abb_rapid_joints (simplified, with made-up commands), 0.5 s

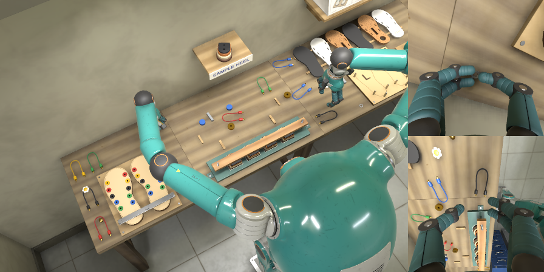R joints 72 91 -44 128 98 -91 -124, 378 -298 145, 0 0 -100, -100 -2 0, 43, tips 0 -30 146, 12 29 147, -12 29 147. L joints 89 52 -67 48 -93 83 125, 639 339 23, 0 0 -100, -34 94 0, 5, tips 0 13 129, 12 -10 131, -12 -10 130. Torso joints 435. Base. Camera -198 455 1475, 44 -17 -88, -46 -88 -6
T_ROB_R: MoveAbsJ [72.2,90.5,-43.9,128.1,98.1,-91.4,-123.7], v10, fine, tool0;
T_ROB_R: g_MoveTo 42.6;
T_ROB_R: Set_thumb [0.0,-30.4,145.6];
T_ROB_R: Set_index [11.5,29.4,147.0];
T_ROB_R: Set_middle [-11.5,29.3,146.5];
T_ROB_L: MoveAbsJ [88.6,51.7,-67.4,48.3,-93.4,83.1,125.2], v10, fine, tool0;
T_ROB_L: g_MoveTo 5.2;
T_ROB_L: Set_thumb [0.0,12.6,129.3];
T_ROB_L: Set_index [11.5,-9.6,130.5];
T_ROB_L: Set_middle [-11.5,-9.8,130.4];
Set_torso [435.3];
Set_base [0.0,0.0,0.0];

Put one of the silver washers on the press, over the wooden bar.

T_ROB_R: MoveAbsJ [72.1,90.4,-44.0,128.0,98.0,-91.3,-123.8], v10, fine, tool0;
T_ROB_R: Set_thumb [0.0,-29.6,145.6];
T_ROB_R: Set_index [11.5,30.0,146.9];
T_ROB_R: Set_middle [-11.5,29.4,146.5];
T_ROB_L: MoveAbsJ [87.8,64.7,-67.6,84.5,-91.4,85.1,119.6], v300, fine, tool0;
T_ROB_L: g_MoveTo 0.0;
T_ROB_L: Set_thumb [0.0,8.6,126.9];
T_ROB_L: Set_index [11.5,-5.7,128.6];
T_ROB_L: Set_middle [-11.5,-6.8,129.1];
Set_base [0.2,0.0,0.0];
